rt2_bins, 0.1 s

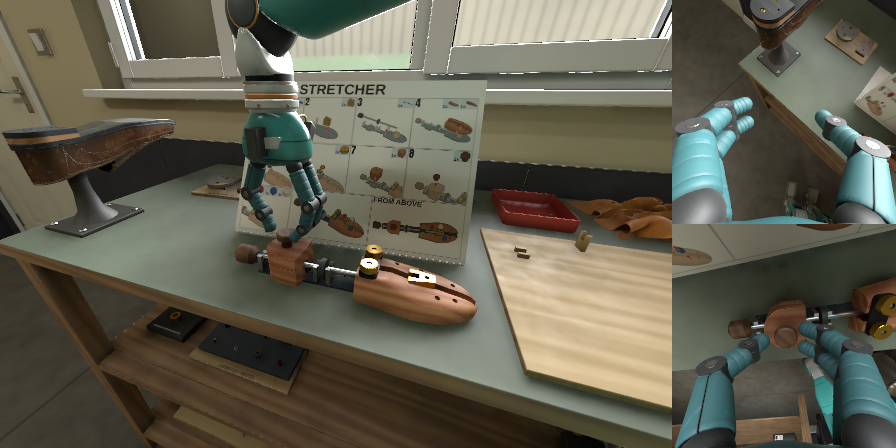R 528 21 84, -2 0 -100, -50 -87 1, 31, tips 0 -25 146, 12 24 147, -12 23 147. L 507 349 259, 60 16 -79, 26 -97 0, 69, tips 0 44 145, 12 -43 147, -12 -43 147. Base. Head -7 28. Camera 197 -11 254, 88 -11 -46, -12 -99 0

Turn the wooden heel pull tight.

0 128 128 126 128 128 132 191 128 128 128 128 128 128 128 128 128 128 128 128 128 128 128 114 128 128 128 128 128 128 128 128 128 128 128 128 128 128
